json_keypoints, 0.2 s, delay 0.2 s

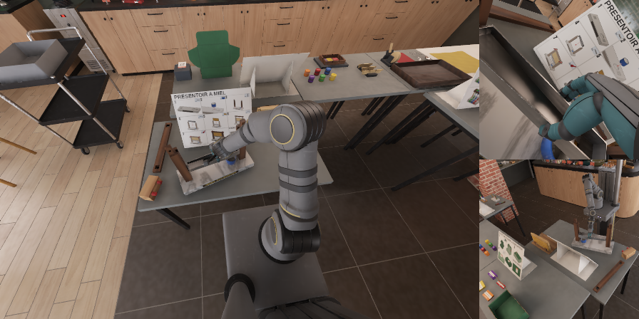R 462 196 123, 1 0 -100, 95 31 0, 43, tips 13 11 105, 17 66 105, 4 66 105. Base. Camera 8 148 771, 54 -8 -84, -15 -99 0
{"arm": {"points": [461.8, 196.0, 242.9, 432.6, 185.9, 122.8, 492.3, 205.3, 123.1], "thumb": [12.8, 10.9, 104.6], "index": [17.3, 66.0, 105.0], "middle": [3.7, 66.4, 105.3]}, "base": [0.0, 0.0, 0.000]}

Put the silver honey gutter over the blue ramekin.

{"arm": {"points": [462.1, 196.2, 241.9, 429.2, 185.0, 121.8, 496.1, 206.7, 122.0], "thumb": [12.7, 6.6, 104.6], "index": [17.4, 70.6, 105.2], "middle": [3.7, 70.1, 105.5]}, "base": [0.0, -0.1, 0.000]}
